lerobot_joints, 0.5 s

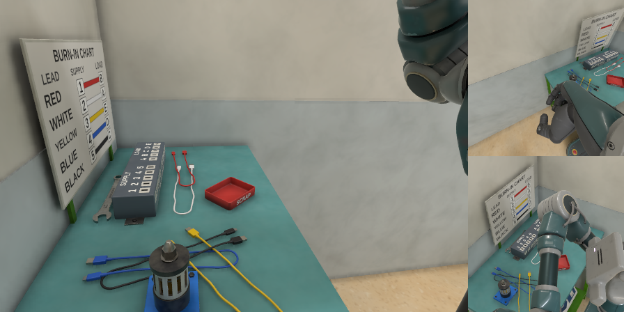R joints 138 -7 -84 113 -87 91 -1, 313 233 1187, 33 56 -76, 74 -65 -16, 11, tips 18 28 107, 18 65 107, 6 43 74, -10 40 66, -21 39 60. Torso joints 675. Base. Camera 498 245 1194, -17 -91 -39, -99 17 4
{"j1.pos": 138.2, "j2.pos": -7.3, "j3.pos": -83.7, "j4.pos": 112.6, "j5.pos": -86.7, "j6.pos": 91.4, "j7.pos": -0.7, "grip.pos": 11, "thumb_x.pos": 17.6, "thumb_y.pos": 28.5, "thumb_z.pos": 106.7, "index_x.pos": 17.5, "index_y.pos": 65.3, "index_z.pos": 107.3, "middle_x.pos": 6.1, "middle_y.pos": 43.5, "middle_z.pos": 74.4, "ring_x.pos": -9.7, "ring_y.pos": 40.0, "ring_z.pos": 66.2, "little_x.pos": -21.4, "little_y.pos": 39.1, "little_z.pos": 59.7, "t1.pos": 674.8, "forward.pos": 0.0, "left.pos": 0.0, "turn_left.pos": 0.0}

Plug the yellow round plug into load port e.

{"j1.pos": 120.4, "j2.pos": 4.2, "j3.pos": -101.3, "j4.pos": 88.9, "j5.pos": -76.1, "j6.pos": 101.2, "j7.pos": 16.4, "grip.pos": 11, "thumb_x.pos": 17.6, "thumb_y.pos": 27.8, "thumb_z.pos": 106.3, "index_x.pos": 17.7, "index_y.pos": 65.4, "index_z.pos": 107.2, "middle_x.pos": 6.1, "middle_y.pos": 43.5, "middle_z.pos": 73.9, "ring_x.pos": -9.9, "ring_y.pos": 40.1, "ring_z.pos": 65.4, "little_x.pos": -21.2, "little_y.pos": 39.1, "little_z.pos": 59.8, "t1.pos": 675.8, "forward.pos": 0.0, "left.pos": 0.1, "turn_left.pos": 0.0}
